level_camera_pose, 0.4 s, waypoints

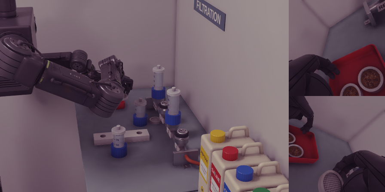R -94 734 1658, 3 100 7, 44 -8 90, 42, tips 12 13 104, 20 68 106, 5 67 105, -8 34 48, -18 34 43. L -195 791 1813, 1 100 0, -75 1 -66, 61, tips 13 -2 105, 20 -76 105, 5 -76 105, -8 -34 55, -18 -32 50. Base. Camera 846, 0 41 91, 100 0 0
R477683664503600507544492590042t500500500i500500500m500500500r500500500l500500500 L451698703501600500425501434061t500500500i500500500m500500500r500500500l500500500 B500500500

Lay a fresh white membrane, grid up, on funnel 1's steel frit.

R500672657504600506557493582027t502521496i499488499m501490498r500501499 L451698703501600500425501434060r500500501
